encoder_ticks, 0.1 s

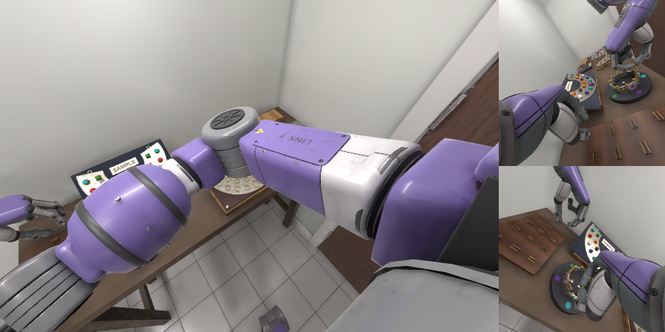R joints 94 -2 -98 104 33 -105 101, 396 116 63, 0 -14 -99, 100 0 0, 0, tips 18 37 106, 19 54 108, 7 44 66, -11 42 58. L joints 83 58 -68 77 121 -56 -72, 538 245 74, 7 -19 -98, -31 93 -20, 16, tips 15 -31 124, 24 -61 125, 6 -62 125, -10 -40 66. Torso joints 432. Base. Head -34 52. Camera 149 -42 508, 51 -34 -79, -56 -83 0
3123,2028,930,3231,2428,849,3197,0,18,37,106,19,54,108,7,44,66,-11,42,58,2994,2705,1269,2929,3427,1408,1228,16,15,-31,124,24,-61,125,6,-62,125,-10,-40,66,432,0,0,2048,1663,2637

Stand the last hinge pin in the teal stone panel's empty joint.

3120,2014,915,3227,2411,825,3200,1,18,40,104,19,50,106,6,44,66,-11,42,58,2994,2705,1269,2929,3427,1408,1227,16,15,-31,124,24,-62,126,6,-62,125,-10,-40,66,432,0,0,2048,1664,2637
